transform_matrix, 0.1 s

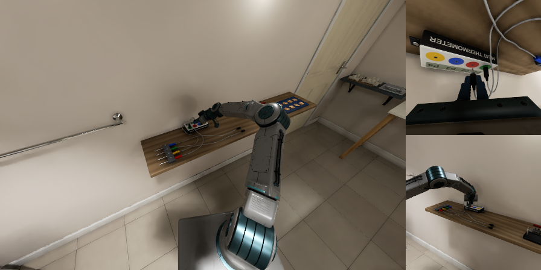R 758 90 80, 43 61 -67, -82 57 -1, 11. Base. Camera 5 139 686, 71 -9 -70, -13 -99 0
matrix: -0.380 -0.821 0.427 0.758 -0.555 0.571 0.605 0.090 -0.741 -0.007 -0.672 0.080; gripper: 0.011
base: 0.000 0.000 0.000

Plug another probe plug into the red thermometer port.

matrix: -0.379 -0.821 0.426 0.758 -0.557 0.570 0.603 0.090 -0.739 -0.009 -0.674 0.078; gripper: 0.000
